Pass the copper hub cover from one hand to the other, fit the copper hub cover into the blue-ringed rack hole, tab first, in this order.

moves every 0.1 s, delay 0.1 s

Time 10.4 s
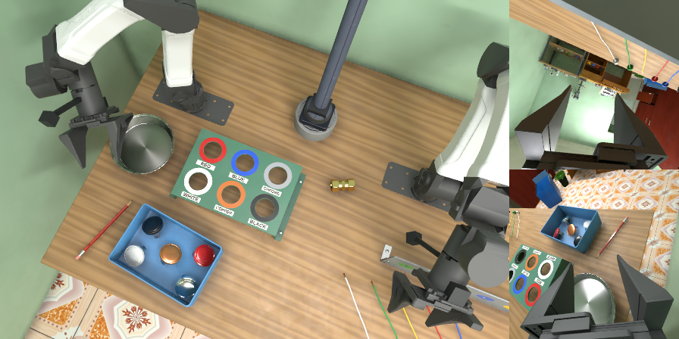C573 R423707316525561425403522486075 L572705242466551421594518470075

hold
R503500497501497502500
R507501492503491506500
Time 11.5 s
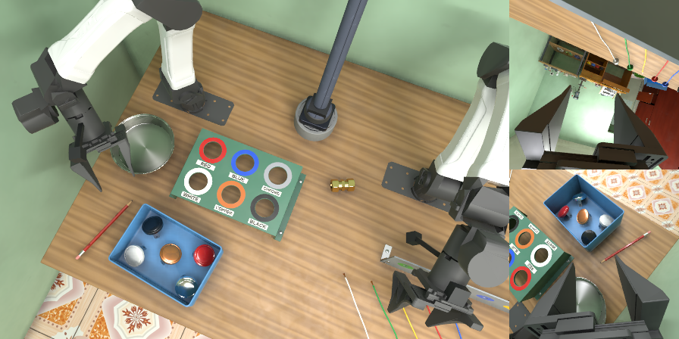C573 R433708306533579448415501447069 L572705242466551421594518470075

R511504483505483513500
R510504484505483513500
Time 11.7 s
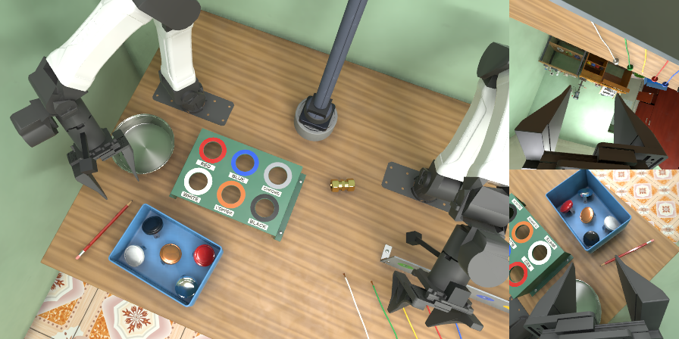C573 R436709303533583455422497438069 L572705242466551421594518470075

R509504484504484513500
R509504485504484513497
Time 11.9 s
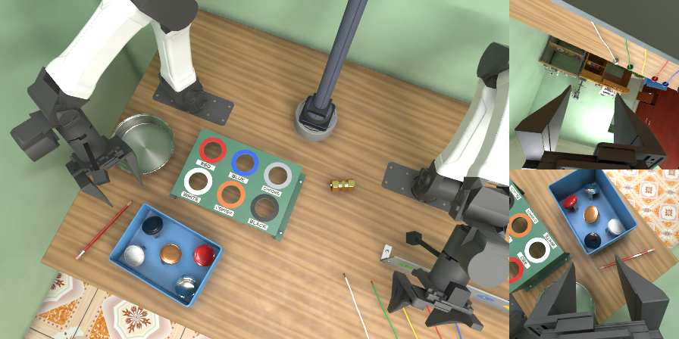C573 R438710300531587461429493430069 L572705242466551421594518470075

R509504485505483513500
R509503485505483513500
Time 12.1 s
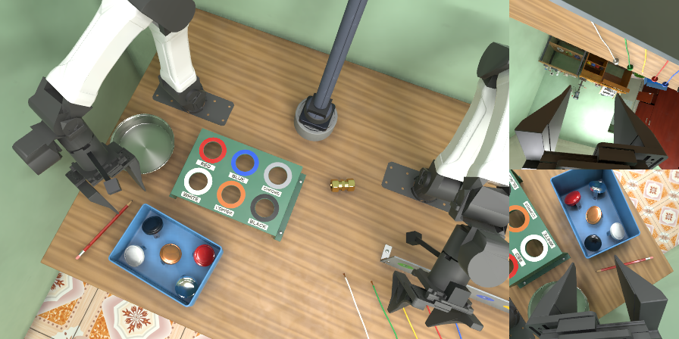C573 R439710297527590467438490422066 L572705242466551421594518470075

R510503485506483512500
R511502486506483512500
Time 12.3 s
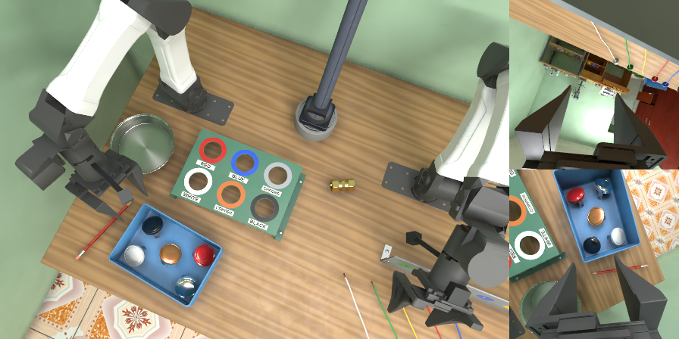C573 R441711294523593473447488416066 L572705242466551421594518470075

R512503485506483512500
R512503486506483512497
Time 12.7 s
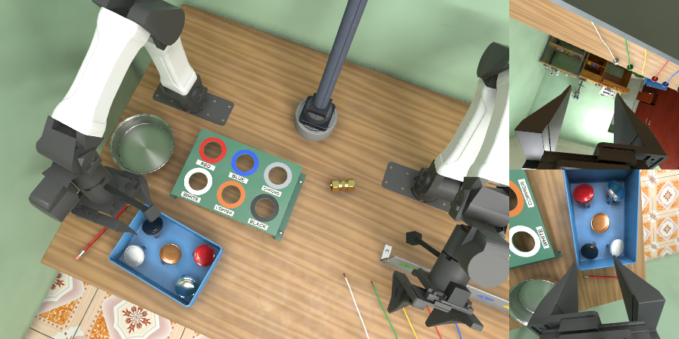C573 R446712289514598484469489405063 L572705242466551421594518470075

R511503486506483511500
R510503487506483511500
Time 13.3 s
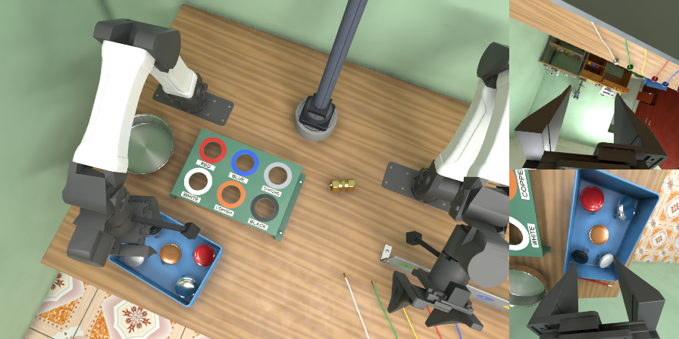C573 R452713280494600496504496400063 L572705242466551421594518470075

R509510489505486510500
R505518492503491506500
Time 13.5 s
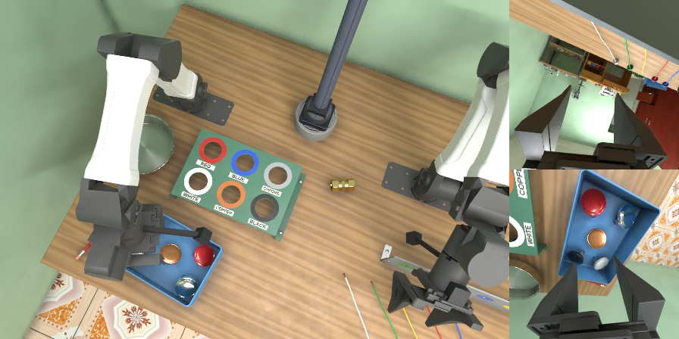C573 R454715278488599498513500401063 L572705242466551421594518470075

R501519496502495503500
R499514497
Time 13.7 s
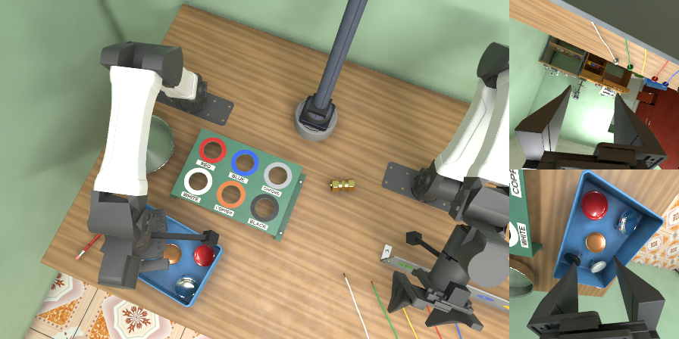C573 R454718277486599499517502401063 L572705242466551421594518470075

hold
hold
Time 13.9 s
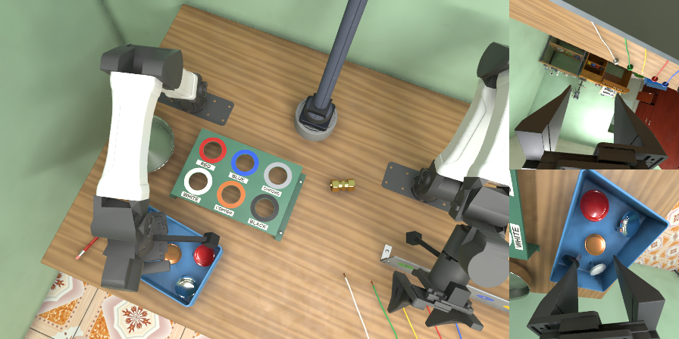C573 R454720277486599499517502402063 L572705242466551421594518470075

hold
R496511497503498502500
R493520495506497503500
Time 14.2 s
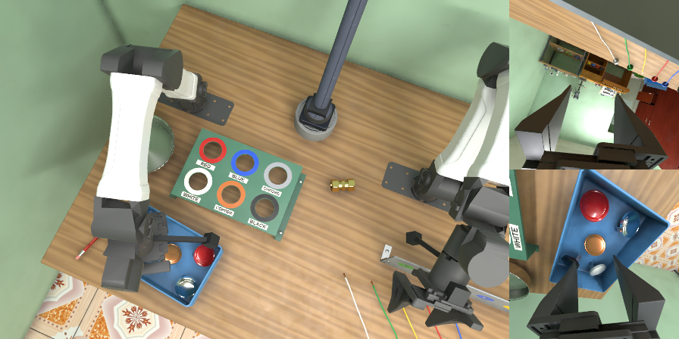C573 R454720277485599500517502402063 L572705242466551421594518470075

R493527494506497503500
R495529496504497502500
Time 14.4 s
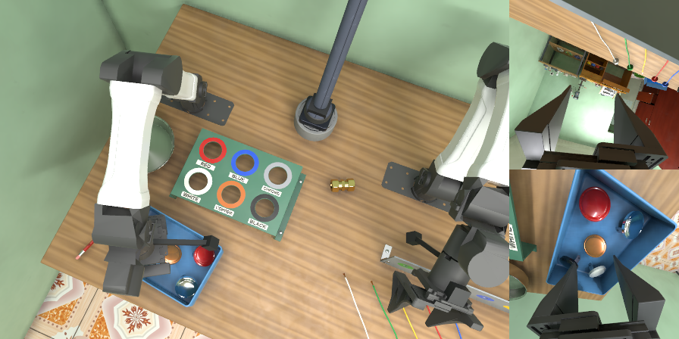C573 R453724276483599504519507402063 L572705242466551421594518470075

R495528497
R496525498
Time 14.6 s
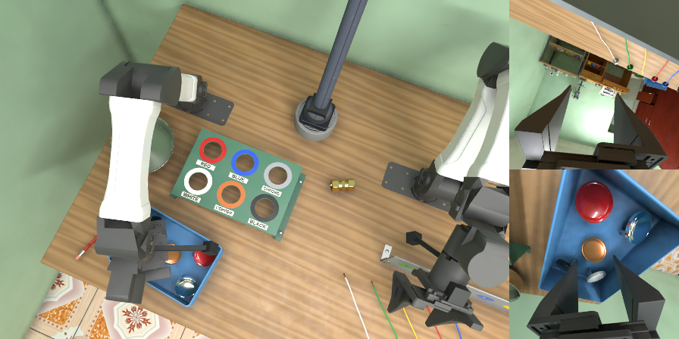C573 R452730275483598506521509403063 L572705242466551421594518470075

R497518499
R497510500
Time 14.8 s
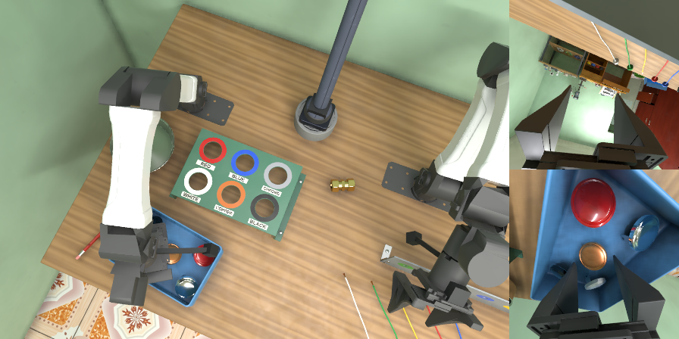C573 R452734275483598506521510403063 L572705242466551421594518470075

R498505500
hold
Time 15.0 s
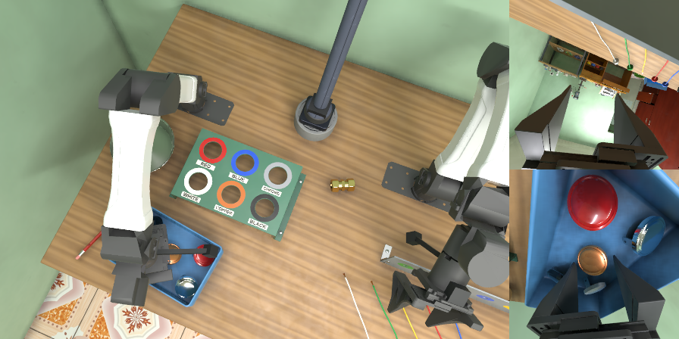C573 R451735275483598506521509403063 L572705242466551421594518470075

hold
hold
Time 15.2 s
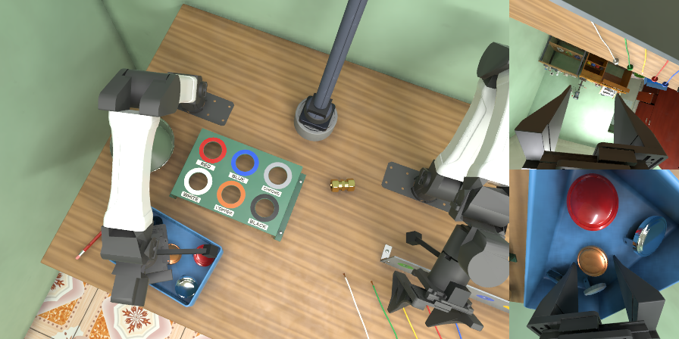C573 R451735275483598506521510403063 L572705242466551421594518470075

R499501500501500500496
hold
R499501499500500501496
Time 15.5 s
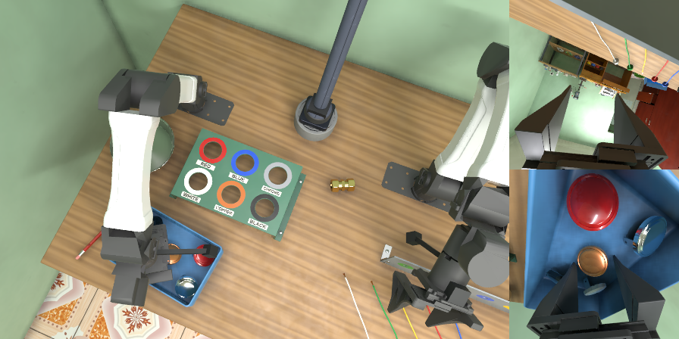C573 R451735275483598506521510403059 L572705242466551421594518470075

hold
R499501500500500500496
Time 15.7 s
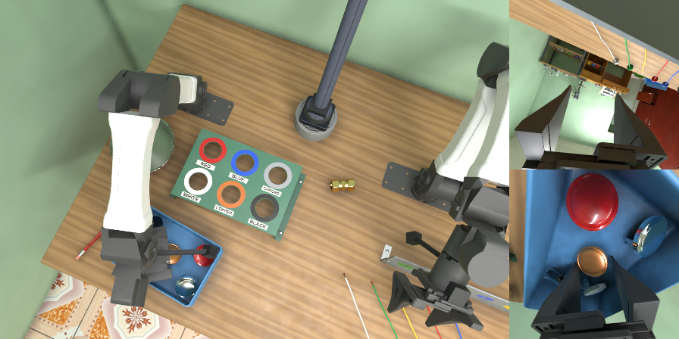C573 R451735275482598506521510403055 L572705242466551421594518470075

hold
R500501500500500500496
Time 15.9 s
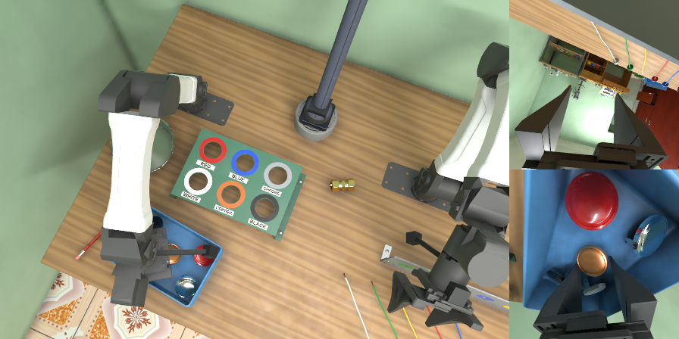C573 R451735275482598506521510403051 L572705242466551421594518470075

hold
R499500500500500500496
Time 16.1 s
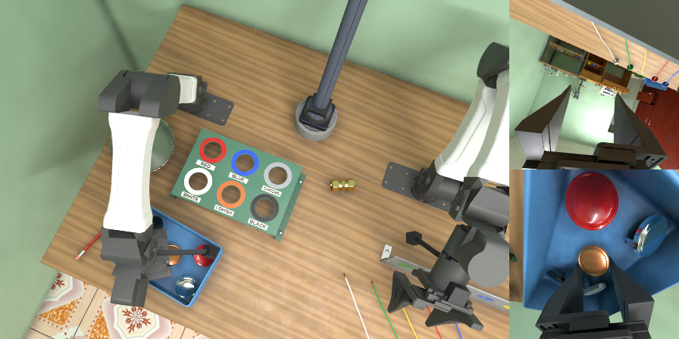C573 R451735275482598506521510403047 L572705242466551421594518470075

hold
R500501500500500500496
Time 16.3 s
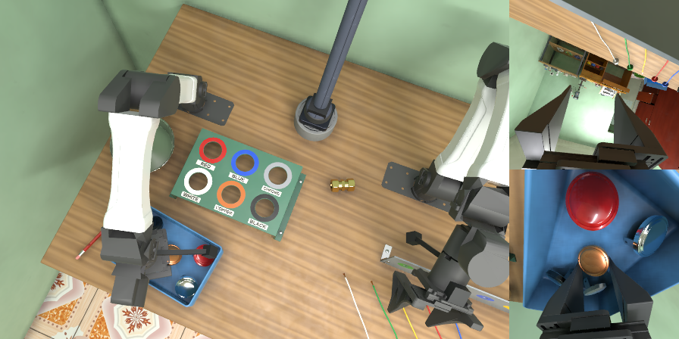C573 R451735275482598506521510403045 L572705242466551421594518470075

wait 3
R501490500 L490496504503500502500
R502478500 L479491509506499505497
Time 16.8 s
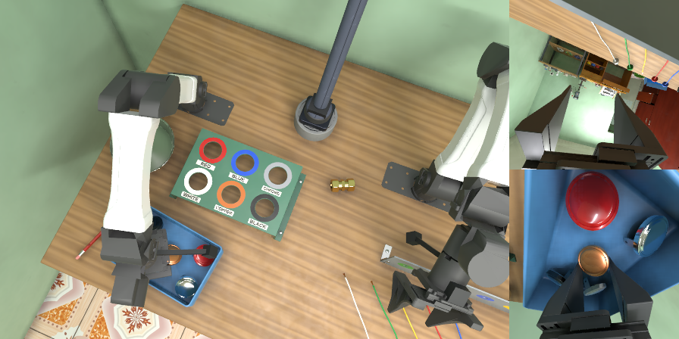C573 R452735275482598507521510403045 L570704243465551422594519470075

R502466500499501500500 L466486515509499509500
R503459502497502499500 L456483520512498512500
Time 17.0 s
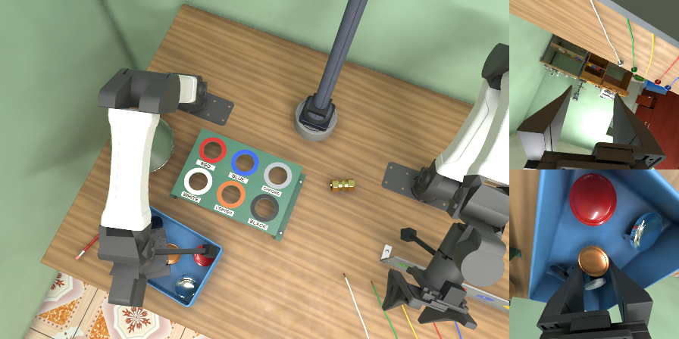C573 R452729275482598506521510403045 L565702245463553424593525472072

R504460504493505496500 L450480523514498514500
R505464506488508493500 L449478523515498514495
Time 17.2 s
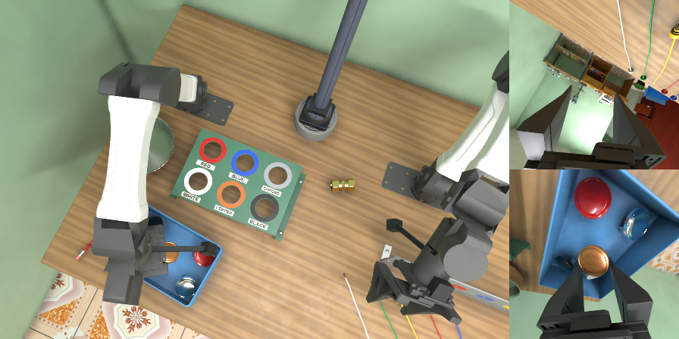C573 R452721275484599503519506402045 L555698249458556429590536475072

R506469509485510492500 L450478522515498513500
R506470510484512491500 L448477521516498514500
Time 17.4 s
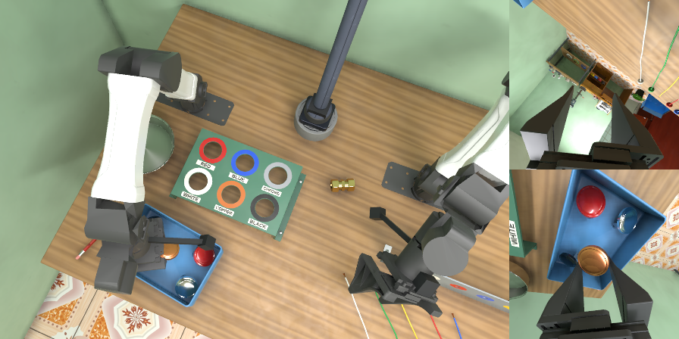C573 R453716277489599494513496401045 L545694253453559434587546480067

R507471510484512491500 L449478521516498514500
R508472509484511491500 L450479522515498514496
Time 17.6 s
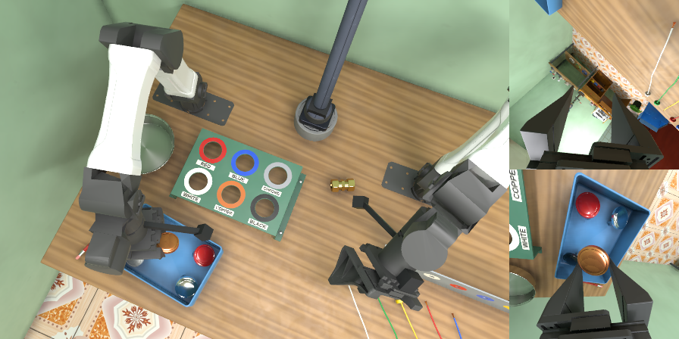C573 R454710279494599485504485401045 L536689257448561440582556486067

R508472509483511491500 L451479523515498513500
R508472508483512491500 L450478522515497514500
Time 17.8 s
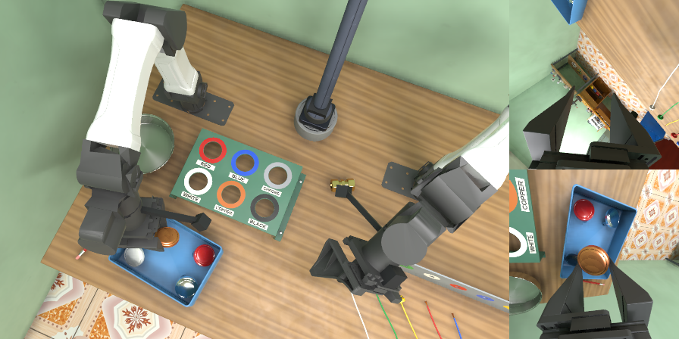C573 R456705281497597474496474403045 L526685262443561445576564492063

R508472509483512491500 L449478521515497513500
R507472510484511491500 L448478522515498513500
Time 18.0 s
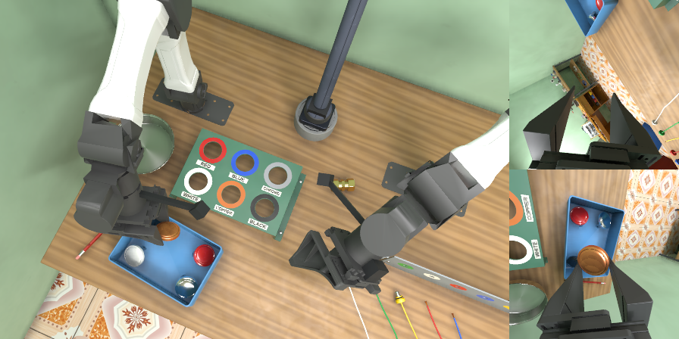C573 R457700282500593464487464407045 L516681266438561450570571500063

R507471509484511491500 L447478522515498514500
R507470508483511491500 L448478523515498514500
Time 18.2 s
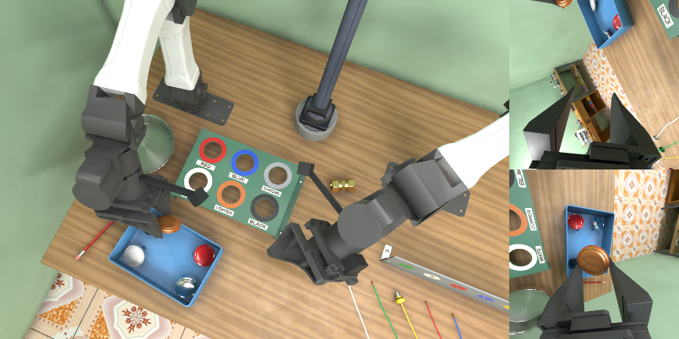C573 R458695284502589455479456413045 L506676270433560456563577508063

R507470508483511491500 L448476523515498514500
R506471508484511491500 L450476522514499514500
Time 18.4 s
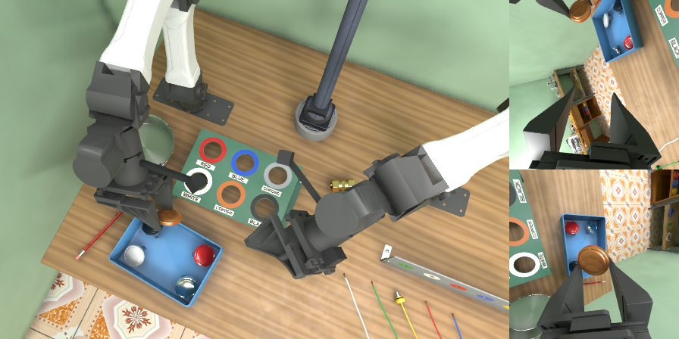C573 R460689286503583445470448420045 L497672274429558460556581517063

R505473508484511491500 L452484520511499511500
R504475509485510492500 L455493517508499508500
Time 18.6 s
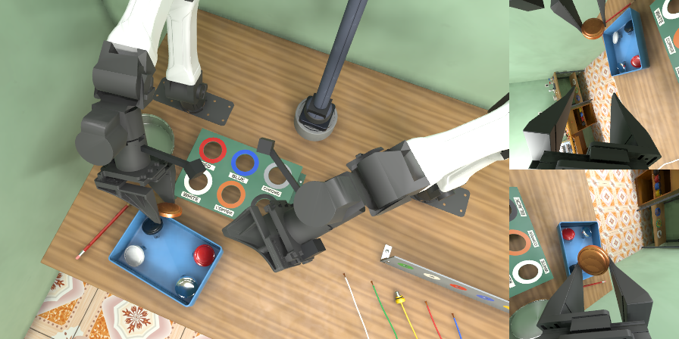C573 R461684287503577436461442428045 L488669278425555464550583524063

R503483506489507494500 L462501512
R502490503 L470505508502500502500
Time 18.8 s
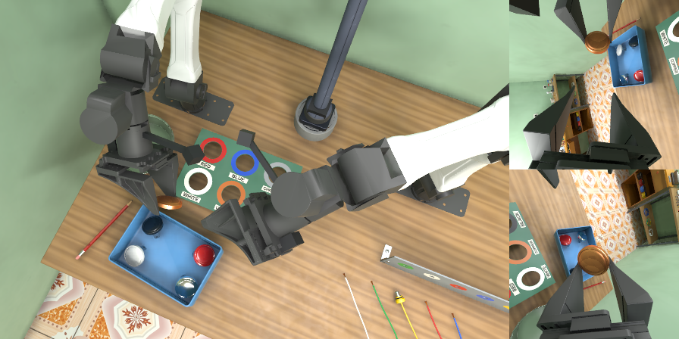C573 R461681289503572430456438435045 L480669281423554466547584527063

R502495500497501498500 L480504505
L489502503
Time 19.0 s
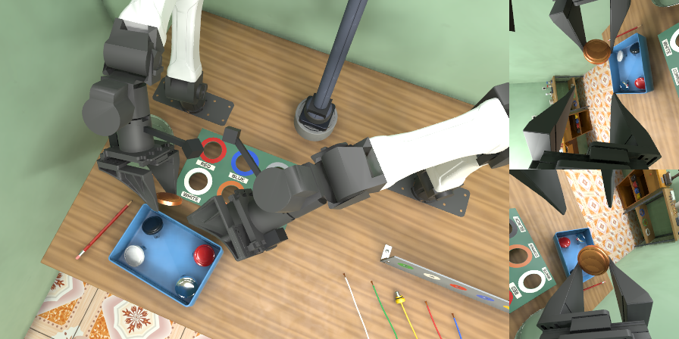C573 R461680289503571429454438436045 L476670282423554467547584527063

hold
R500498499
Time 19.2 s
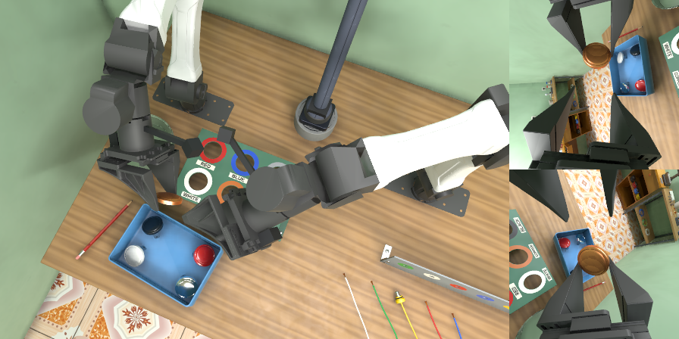C573 R461680289503571429454438436045 L475671283423554467548584527063

L498498499
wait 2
L495498504501496501500
